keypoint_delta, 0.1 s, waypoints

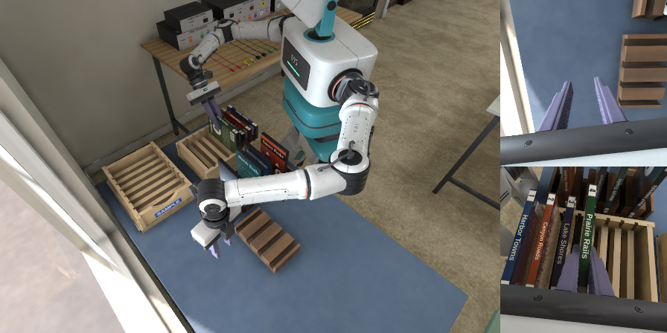R -130 783 880, 41 79 -46, -75 0 -66, 14. L -86 765 344, 0 100 0, 65 0 76, 38. Base. Camera 1693, -1 77 64, 100 1 0

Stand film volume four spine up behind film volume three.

R500499500497501497503501503 L499499500501500500502500500 B500500500
